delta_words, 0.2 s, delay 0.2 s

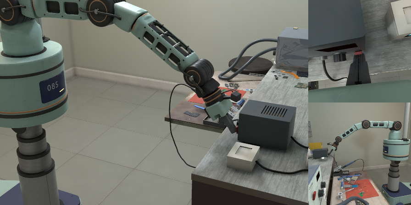R 249 637 1181, 51 82 -26, -45 0 -90, 0. Camera 1490, -1 40 92, 100 2 0

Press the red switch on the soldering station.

R left 28 up 15 away 14 tipaway 0 open 40
